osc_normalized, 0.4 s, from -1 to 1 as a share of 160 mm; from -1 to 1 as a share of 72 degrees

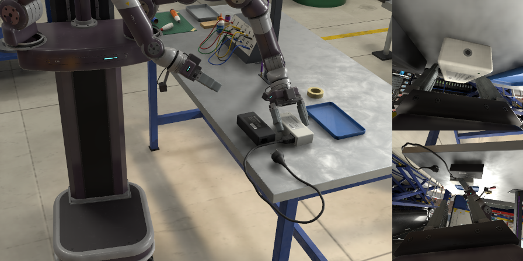R 323 373 191, 18 82 -55, -94 -3 -35, 48. L 349 642 31, 70 12 -71, -19 98 -1, 88. Camera 1734 -12 955, -82 19 -54, 22 98 2

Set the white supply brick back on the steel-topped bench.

[0.000, 0.000, 0.000, 0.000, 0.000, 0.000, -0.01, -0.070, -0.016, 0.397, 0.000, 0.000, 0.000, -0.87]
